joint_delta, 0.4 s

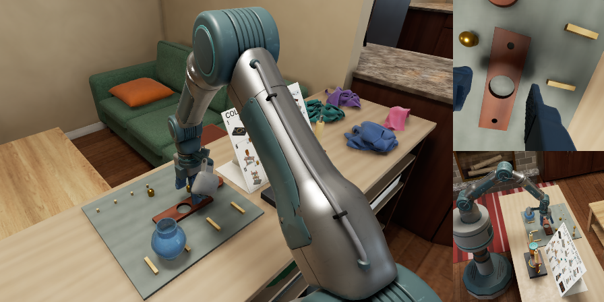R joints 1 48 93 -2 44 -101, 606 -11 78, -9 -2 -100, -97 -21 10, 74. Torso joints 229. Base. Camera -33 223 713, 73 -39 -56, -47 -88 0

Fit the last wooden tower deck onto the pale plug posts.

R477536491503472509500 B500500500
